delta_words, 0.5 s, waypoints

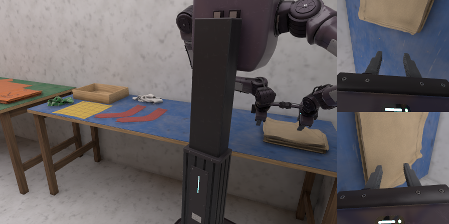R 651 442 1039, 20 76 61, 24 -65 72, 45. L 470 443 1099, 20 76 61, -25 64 -72, 45. Base. Camera 576, 0 35 94, 100 0 0

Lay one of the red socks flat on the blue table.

R right 0 tipaway 0 L right 0 tipaway 0 B500627600
